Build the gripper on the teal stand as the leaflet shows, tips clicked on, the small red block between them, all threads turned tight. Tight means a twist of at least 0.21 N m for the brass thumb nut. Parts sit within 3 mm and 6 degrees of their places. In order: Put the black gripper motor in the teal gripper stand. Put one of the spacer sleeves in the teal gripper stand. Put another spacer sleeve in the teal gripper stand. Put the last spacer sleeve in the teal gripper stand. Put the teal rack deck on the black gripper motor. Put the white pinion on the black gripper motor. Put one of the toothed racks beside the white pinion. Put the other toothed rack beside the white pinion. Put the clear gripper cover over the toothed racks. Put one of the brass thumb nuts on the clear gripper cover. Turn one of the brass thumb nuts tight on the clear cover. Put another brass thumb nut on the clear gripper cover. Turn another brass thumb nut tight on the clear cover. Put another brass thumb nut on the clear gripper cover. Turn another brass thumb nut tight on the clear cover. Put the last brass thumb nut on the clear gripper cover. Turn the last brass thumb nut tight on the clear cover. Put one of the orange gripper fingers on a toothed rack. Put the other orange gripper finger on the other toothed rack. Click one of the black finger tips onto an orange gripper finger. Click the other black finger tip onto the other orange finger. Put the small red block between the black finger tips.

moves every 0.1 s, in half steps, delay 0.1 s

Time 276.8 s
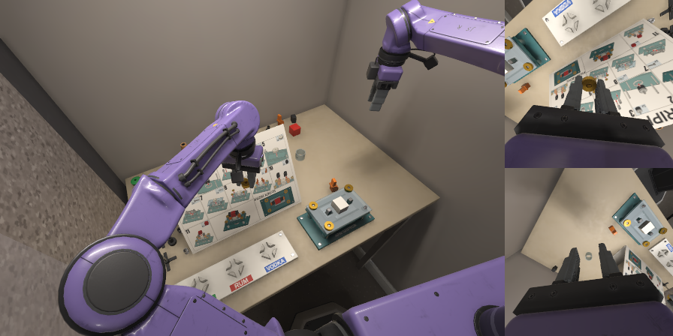C550 R583609399500600500478500402037e623557325 L486630345500600500403500524027e457566267

Le472544511
R498500499 Le469552513
Le470554514
L512502499500494500500e478546516
L554514500500480500500e500520527
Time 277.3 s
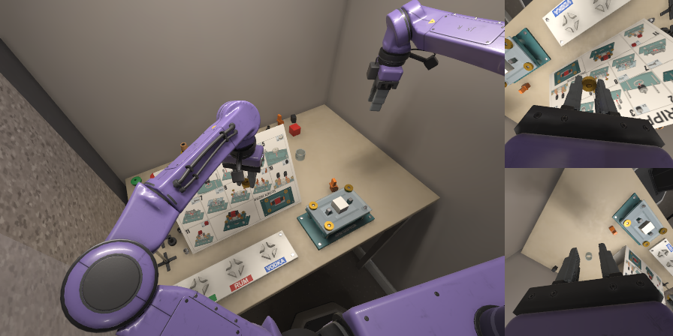C550 R583609399500600500478500402037e623557325 L486630345500600500403500524027e451574269

L597526500500464500500e525492539
L626534499500454500500e544470549
L635536499500450500500e555464555
L638536498501448498500e563464557
L636536497501448498500e571464558
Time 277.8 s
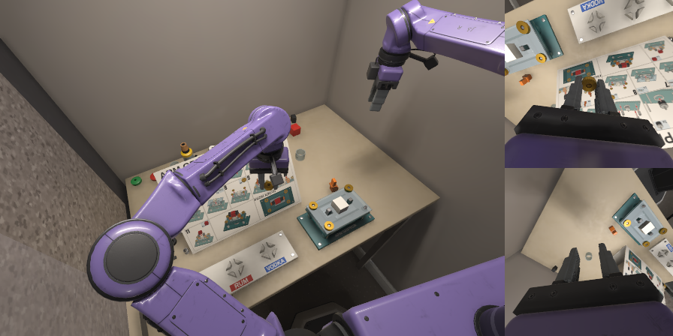C550 R583609399500600500478500402037e623557325 L504635345499600500400499499027e456573277

L636538497503448499500e580466558
L635536499503448499500e590468557
L637538500504448500500e598470554
L637536500504448500500e607472550
L637536500506450501500e616476545
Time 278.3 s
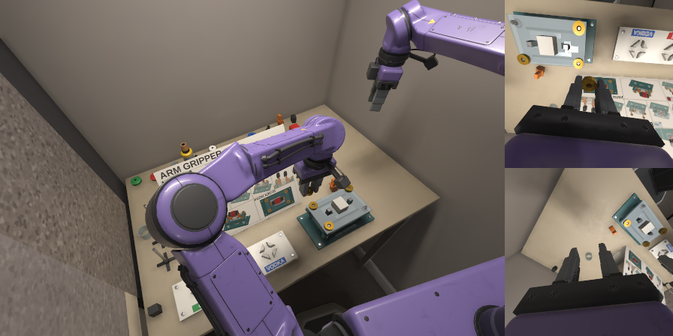C550 R583609399500600500478500402037e623557325 L533643345498600500408498462027e474566290

L635536499506450501500e623482540
L635538499506448501500e629490534
L631536499506450501500e630498527
L622534499506454501500e622504521
L603528500505460503500e605512515
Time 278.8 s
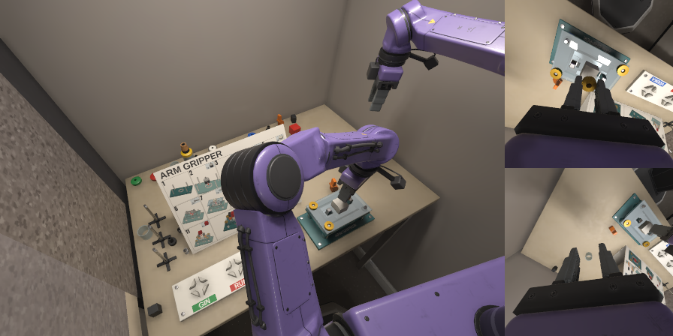C550 R583609399500600500478500402037e623557325 L561651345496600502428498431027e501563299

L579520499504470502500e574516513
L554514500503480499500
L529506501501488498500
hold
L502500501
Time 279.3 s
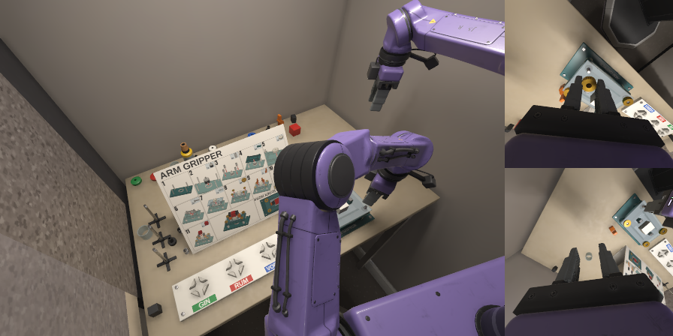C550 R583609399500600500478500402037e623557325 L577655345494600503444499417027e516566301

hold
hold
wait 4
L501520498
L501540498
L499548497
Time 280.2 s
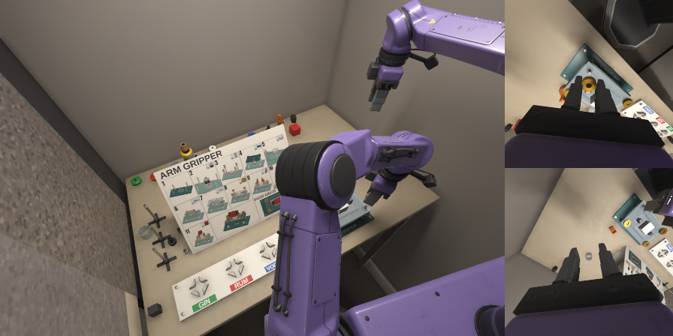C550 R583609399500600500478500402037e623557325 L578656345494600503445499417027e517566301

L501540498
L498532499e502514510
L501526498e502514510
hold
L500508500
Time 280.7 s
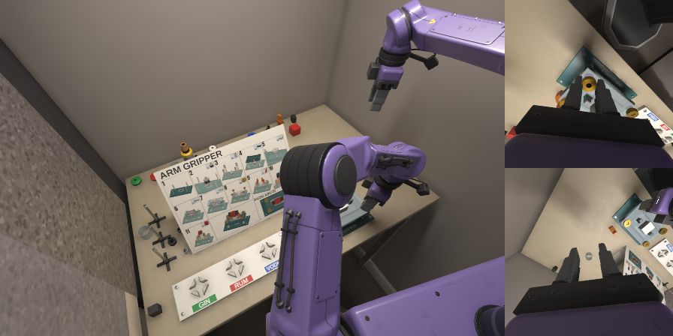C550 R583609399500600500478500402037e623557325 L578664344494600503445499417027e518569304

hold
hold
hold
L500504500500530500500
L500504500500558500500
L500504500500580500500e467522517
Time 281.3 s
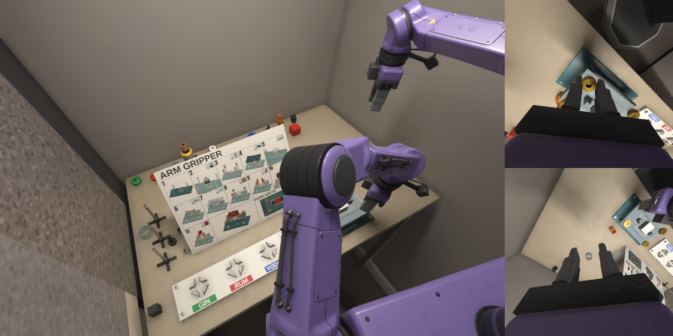C550 R583609399500600500478500402037e623557325 L578665344494600504442499419027e518570304

L500504500500582500500
L500504500500560500500
hold
hold
hold
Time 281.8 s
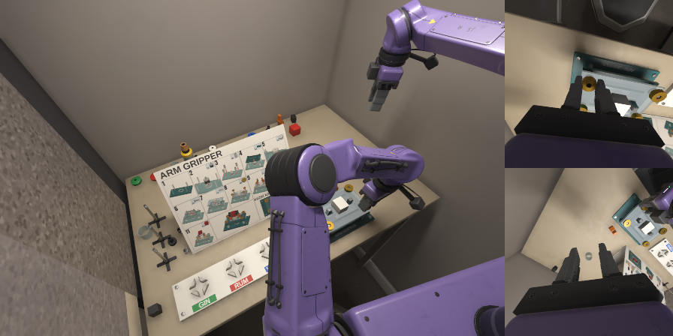C550 R583609399500600500478500402037e623557325 L578665345496600506411500454026e513573306

hold
L500504500500502500511
hold
hold
hold
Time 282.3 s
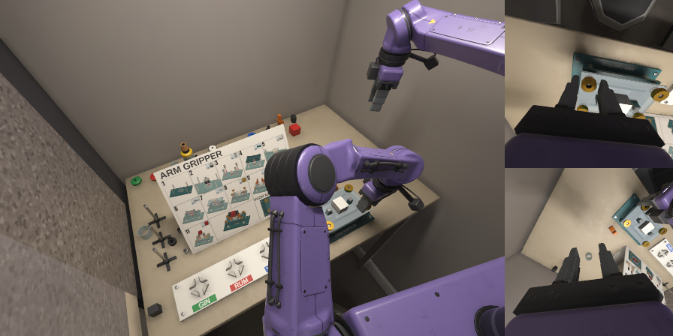C550 R583609399500600500478500402037e623557325 L578665345496600506410500456037e513573307

L500500500498500499500
L499502497495500497500
L499506497491500495500
L501508498489500495500
L500508500491494495500
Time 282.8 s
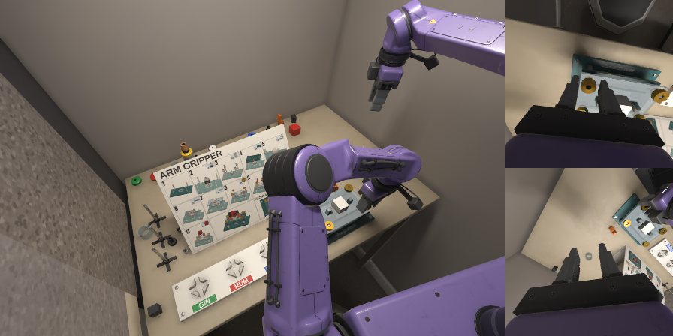C550 R583609399500600500478500402037e623557325 L578666344498600503410500456037e512574307

L500506500495472497500e501504503
L500502500498448499500
L500500500500452500500
hold
L500500500500490500500
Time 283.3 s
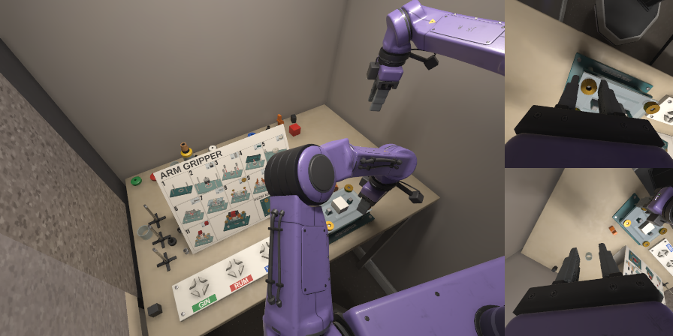C550 R583609399500600500478500402037e623557325 L578667344499600500423499436037e513574307

L500500500500498500463
hold
hold
hold
L500500500500508500500
L501500498500546500500e483518512
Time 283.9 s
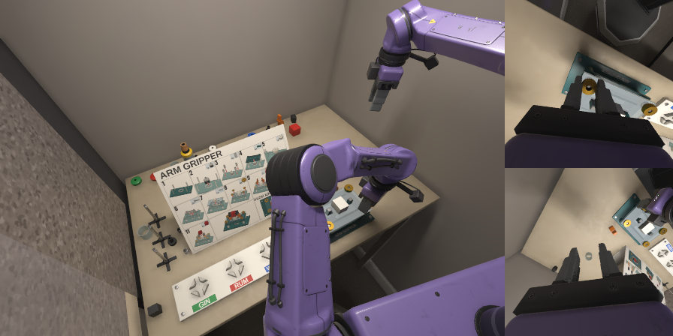C550 R583609399500600500478500402037e623557325 L578667344499600500425499434027e513574307

L501500498500588500500
L501500498498620499500e463546524
L501500498498634499500
L501500498498638499500e464556522
L501500498500640500500
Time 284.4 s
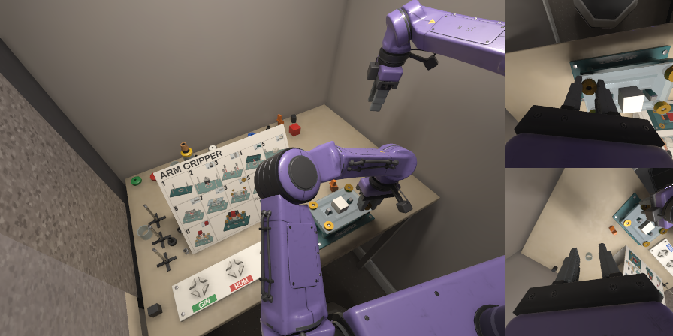C550 R583609399500600500478500402037e623557325 L578667344499600500400499499027e508580310

L501500498498640499500e470558519
L498500499498638499500e475560519
L498500499498638499500
L498500499500638500500e480556512
L498500499500638500500e487556512
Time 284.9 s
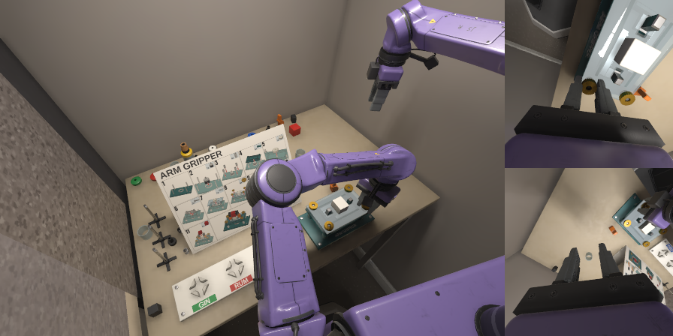C550 R583609399500600500478500402037e623557325 L578667344500600500447500585027e502592314

L498500499500638500500e487558509
L498500499500638500500e487556507
L498498499499640502500e493554505
L498498499499640502500
L498498499499640502500e496554503
